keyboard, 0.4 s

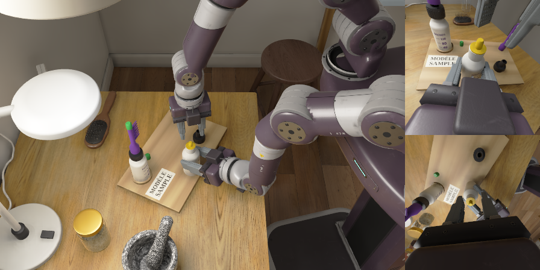R -44 851 659, 0 100 -1, 97 0 24, 40. L -45 939 634, -74 39 55, 60 1 80, 46. Base. Camera 1765, -1 80 60, 100 2 0

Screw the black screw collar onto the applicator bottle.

R> d11 f55 w65 q27 z12 L> x3
